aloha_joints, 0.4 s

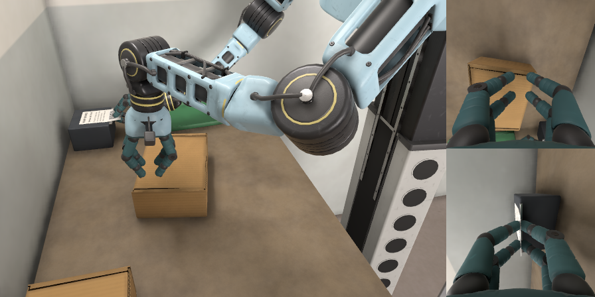R joints 25 25 -58 50 -102 -32 -26, 627 -238 78, 98 10 -17, -17 -2 -99, 0, tips 18 -6 130, 19 5 130, -19 6 130, -19 -6 130. L joints 39 24 -54 87 41 -91 -127, 496 118 142, 9 -1 -100, 99 12 9, 17, tips 18 17 131, 19 -17 131, -19 -16 131, -19 16 131. Torso joints 819. Base. Camera 393 693 554, -7 -83 -55, -100 8 -1
[0.685, 0.415, -0.940, 1.522, 0.709, -1.588, -2.221, 0.15, 0.018, 0.017, 0.131, 0.019, -0.017, 0.131, -0.019, -0.016, 0.131, -0.019, 0.016, 0.131, 0.428, 0.439, -1.006, 0.868, -1.787, -0.558, -0.447, 0.00, 0.018, -0.006, 0.130, 0.019, 0.005, 0.130, -0.019, 0.006, 0.130, -0.019, -0.006, 0.130, 0.819, 0.000, 0.000, 0.000]

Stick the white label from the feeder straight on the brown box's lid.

[0.684, 0.416, -0.940, 1.524, 0.708, -1.588, -2.220, 0.16, 0.018, 0.017, 0.131, 0.019, -0.017, 0.131, -0.019, -0.017, 0.131, -0.019, 0.016, 0.131, 0.279, 0.556, -0.877, 1.197, -1.642, -0.547, -0.701, 0.00, 0.018, 0.002, 0.126, 0.019, -0.009, 0.123, -0.019, -0.007, 0.124, -0.019, 0.008, 0.123, 0.819, 0.000, 0.000, 0.000]
